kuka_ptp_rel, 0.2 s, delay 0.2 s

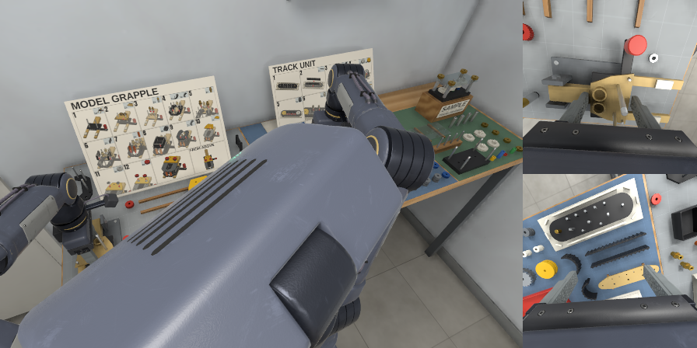R joints 0 12 -28 77 -12 83 -7, 410 -454 161, 0 0 -100, 34 94 0, 110. L joints -5 21 2 98 -23 65 103, 451 214 56, 0 0 -100, -100 8 0, 70. Torso joints 411. Base. Camera -67 44 749, 59 -34 -73, -47 -88 4

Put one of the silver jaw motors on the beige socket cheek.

L: PTP_REL {A1 -0.66, A2 -0.75, A3 0.46, A4 -2.45, A5 0.51, A6 3.15, A7 -1.28}
